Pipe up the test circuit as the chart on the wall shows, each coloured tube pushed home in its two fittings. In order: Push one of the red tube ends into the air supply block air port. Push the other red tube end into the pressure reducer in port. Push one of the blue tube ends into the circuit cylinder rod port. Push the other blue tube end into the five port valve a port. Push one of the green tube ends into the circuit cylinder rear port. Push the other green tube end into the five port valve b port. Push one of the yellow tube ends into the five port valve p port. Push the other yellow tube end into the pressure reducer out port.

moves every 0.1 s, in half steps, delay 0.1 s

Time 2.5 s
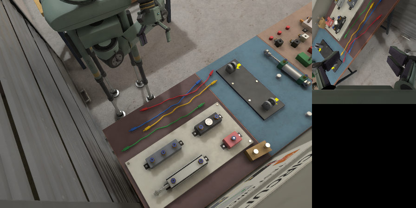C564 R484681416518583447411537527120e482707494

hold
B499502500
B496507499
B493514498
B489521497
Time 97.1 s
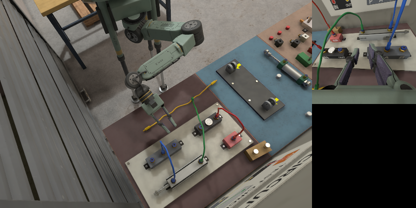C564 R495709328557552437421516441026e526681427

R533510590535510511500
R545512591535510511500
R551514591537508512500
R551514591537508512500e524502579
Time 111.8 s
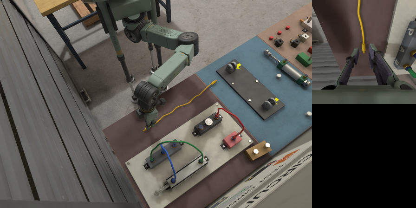C564 R471724336489599492553499415026e521688417

hold
hold
R500512500500500500500
R500528500
R500538500500498500500
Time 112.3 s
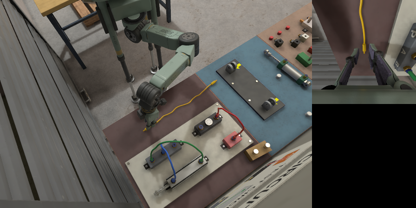C564 R471725336488599492554500416026e521689417

R498540498
R500538498
R500534500
R500520500
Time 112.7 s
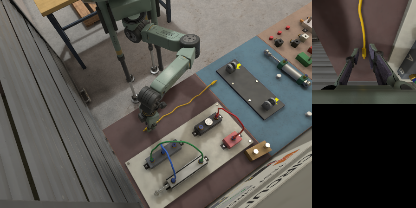C564 R471733336488599492555500416026e523692417

hold
hold
R500502500500500500473
hold
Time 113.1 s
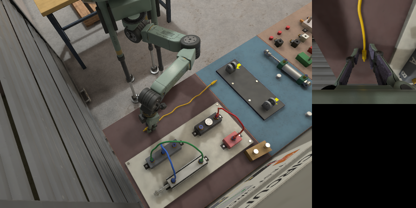C564 R471735336488599492555499416026e523693417

hold
hold
hold
hold
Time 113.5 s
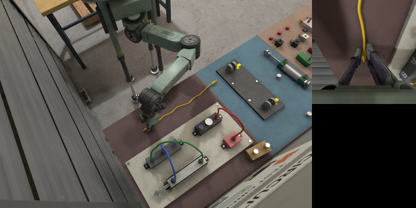C564 R471735336488599492555499416011e523693417

hold
hold
hold
hold
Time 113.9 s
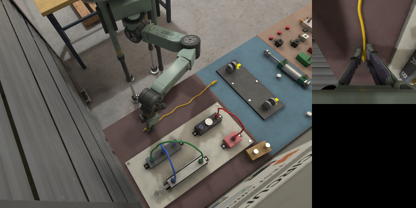C564 R471735336488599492555500416010e523693417

hold
hold
R498488498501502494500
R496476496501506488500
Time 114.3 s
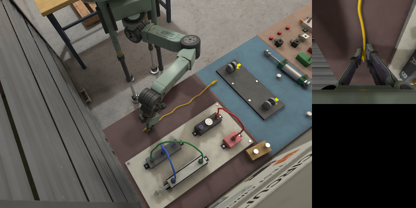C564 R471735336489599492554499416010e523693417

R495460491500512480500
R493450489501514474500
R489442487499516470500
R485442486499518468500
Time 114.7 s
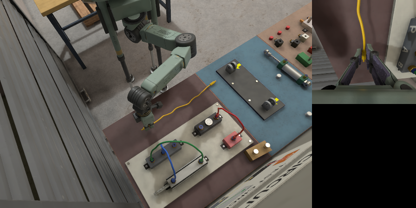C564 R469725334506600492545491411010e515683412

R484448482499518466500
R480452478501518466500
R475460471499518466500
R471466467499518468500
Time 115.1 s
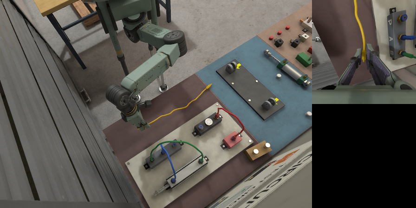C564 R466715330525596491531483407010e505675408

R473476465499518468500
R477482466499518466500
R485486466499518466500
R495488471499518468500
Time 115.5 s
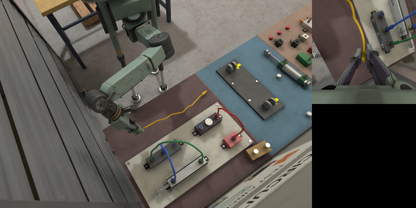C564 R460710322549586486512477403010e488669400

R505490474499520468500
R512492477499520468500
R522494480499518468500
R530496483499518468500
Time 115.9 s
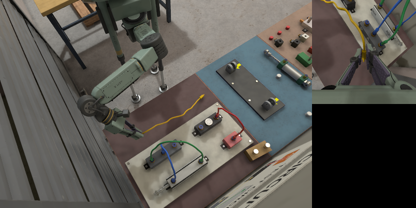C564 R463708317565572478493476403010e482668399

R538498486499518468500
R543500488499518466500
R549500489501518466500e523504508
R553502491501518468500e536518505
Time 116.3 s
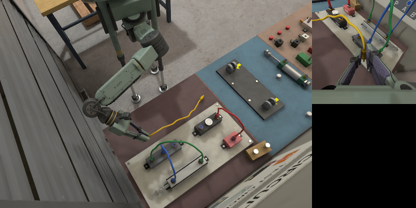C564 R472708314577555468475480405010e485667400

R559504492501518468500e548526507
R559502494499518468500e547520513
R561504494499518468500e549520515
R561504494499518468500e546514521
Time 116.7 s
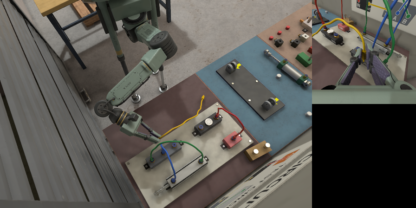C564 R484709313583536458459488410010e495671403

R561504494501518468500e540504522
R553502495501516472500e536504522
R541500494500512478500e532510517
R531504495500508484500e525514512
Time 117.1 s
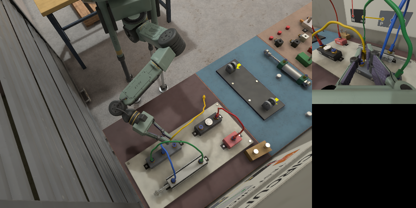C564 R494709312583521449448497414010e501672407

R518502498499506490500e513508507
hold
hold
hold
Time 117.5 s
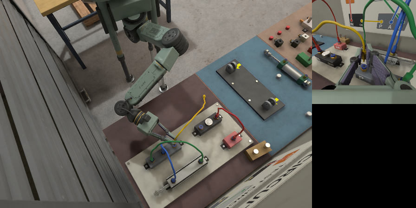C564 R498709311583515446445500416010e505674408

hold
hold
hold
hold
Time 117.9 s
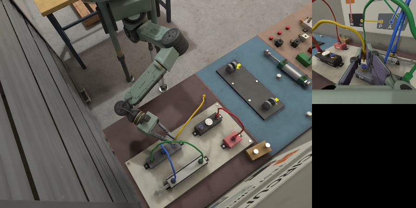C564 R498709311583515446445500416010e505674408

hold
hold
hold
hold
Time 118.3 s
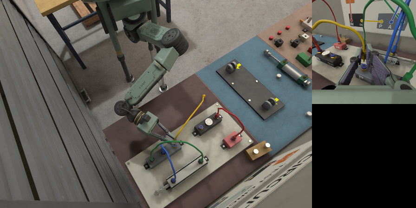C564 R498709311583515446445500416010e505674408

hold
hold
hold
R500506500
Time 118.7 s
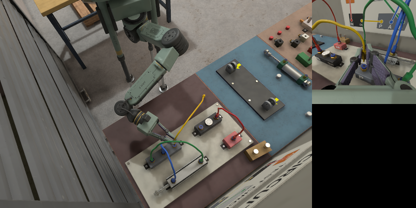C564 R498709311583515446445500416010e505674408

R500512500498500500500
R500518498
R500518498498500500500
R502516500
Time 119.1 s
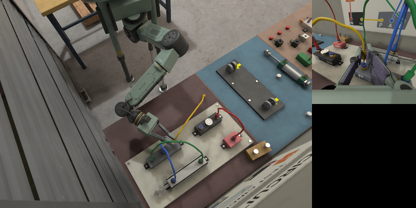C564 R498713311583515446445499416010e505676407

R500512500
R500510500
R500510500
R500512500
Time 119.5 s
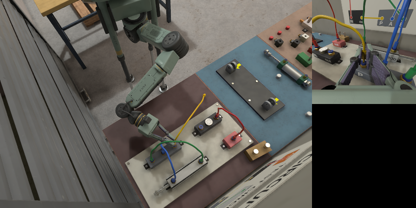C564 R498715311583515446445499416010e505677407

R500512500
R502514498
R502514500
hold
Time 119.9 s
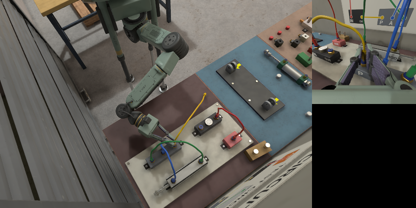C564 R497716311583514446445499416010e505678406

R502510498
hold
hold
R502514498
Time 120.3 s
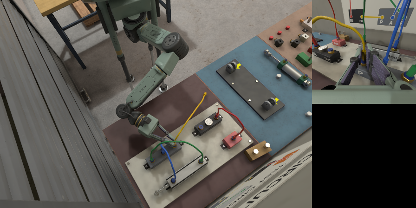C564 R497716311583514446445499416010e505678406

R502520500
R502526498504500504500
R502530498
R502534498507500507500
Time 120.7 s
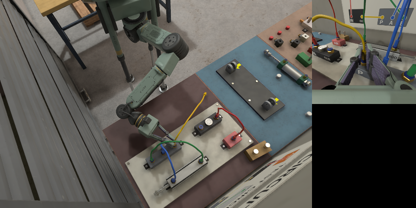C564 R497717311583513446445498416010e505679406

R502536498
R502532498
hold
hold
